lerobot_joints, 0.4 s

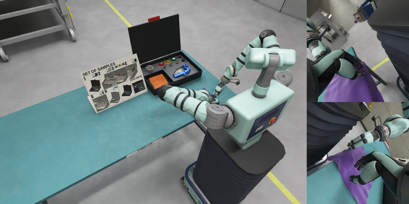R joints 109 57 -137 123 9 8 50, 346 -132 62, 10 3 -99, -17 99 1, 27, tips 12 20 105, 18 59 105, 3 60 105. L joints 83 37 -103 120 53 -25 42, 271 -50 39, -11 -13 -99, -3 99 -12, 7, tips 12 -30 104, 18 -49 105, 4 -49 105. Torso joints 285. Base. Camera -321 802 1180, 57 -34 -75, -52 -85 0
{"right_j1.pos": 109.2, "right_j2.pos": 56.7, "right_j3.pos": -137.5, "right_j4.pos": 122.7, "right_j5.pos": 9.3, "right_j6.pos": 7.7, "right_j7.pos": 50.1, "right_grip.pos": 34, "right_thumb_x.pos": 12.1, "right_thumb_y.pos": 19.5, "right_thumb_z.pos": 104.6, "right_index_x.pos": 17.7, "right_index_y.pos": 59.3, "right_index_z.pos": 105.5, "right_middle_x.pos": 3.2, "right_middle_y.pos": 59.5, "right_middle_z.pos": 105.5, "left_j1.pos": 82.6, "left_j2.pos": 36.8, "left_j3.pos": -103.2, "left_j4.pos": 120.3, "left_j5.pos": 53.1, "left_j6.pos": -25.3, "left_j7.pos": 41.9, "left_grip.pos": 9, "left_thumb_x.pos": 12.4, "left_thumb_y.pos": -29.8, "left_thumb_z.pos": 104.3, "left_index_x.pos": 17.5, "left_index_y.pos": -49.2, "left_index_z.pos": 105.1, "left_middle_x.pos": 3.5, "left_middle_y.pos": -49.4, "left_middle_z.pos": 105.2, "t1.pos": 285.0, "forward.pos": 0.0, "left.pos": 0.0, "turn_left.pos": 0.0}

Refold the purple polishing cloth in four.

{"right_j1.pos": 109.6, "right_j2.pos": 50.7, "right_j3.pos": -136.2, "right_j4.pos": 112.6, "right_j5.pos": 12.6, "right_j6.pos": 14.1, "right_j7.pos": 54.3, "right_grip.pos": 39, "right_thumb_x.pos": 13.1, "right_thumb_y.pos": 16.7, "right_thumb_z.pos": 104.6, "right_index_x.pos": 17.7, "right_index_y.pos": 60.4, "right_index_z.pos": 105.5, "right_middle_x.pos": 3.3, "right_middle_y.pos": 60.6, "right_middle_z.pos": 105.5, "left_j1.pos": 89.1, "left_j2.pos": 37.1, "left_j3.pos": -107.3, "left_j4.pos": 119.8, "left_j5.pos": 56.5, "left_j6.pos": -22.6, "left_j7.pos": 37.5, "left_grip.pos": 25, "left_thumb_x.pos": 12.7, "left_thumb_y.pos": -23.4, "left_thumb_z.pos": 104.1, "left_index_x.pos": 17.9, "left_index_y.pos": -55.3, "left_index_z.pos": 105.0, "left_middle_x.pos": 3.5, "left_middle_y.pos": -55.2, "left_middle_z.pos": 105.3, "t1.pos": 285.0, "forward.pos": -0.1, "left.pos": 0.0, "turn_left.pos": 0.0}
